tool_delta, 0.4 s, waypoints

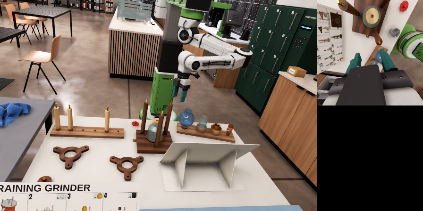R 190 507 1093, -1 100 0, -54 0 84, 58. Base. Camera 818, 7 47 88, 99 -15 0

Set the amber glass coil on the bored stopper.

R404473515500500450499
